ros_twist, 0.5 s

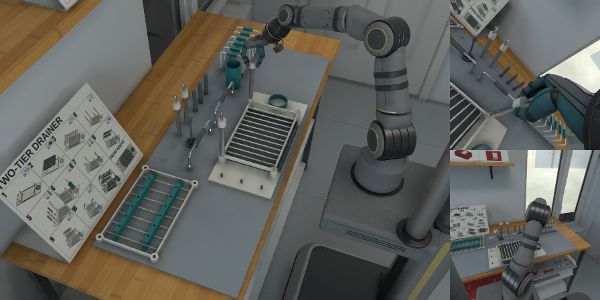R 522 -224 214, 0 0 -100, 100 0 0, 17, tips 13 23 104, 20 52 105, 5 53 106. Base. Camera 156 947 1141, 25 -63 -74, -93 -37 0

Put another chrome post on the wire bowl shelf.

twist: {linear: {x: 0.002, y: 0.003, z: -0.022}, angular: {x: -0.04, y: 0.00, z: 0.00}}
gripper: {position: 0.002}
thumb: {thumb_x: 0.000, thumb_y: 0.000, thumb_z: 0.000}
index: {index_x: 0.000, index_y: 0.000, index_z: 0.000}
middle: {middle_x: 0.000, middle_y: 0.000, middle_z: 0.000}
cmd_vel: {linear: {x: 0.000, y: 0.000}, angular: {z: 0.000}}
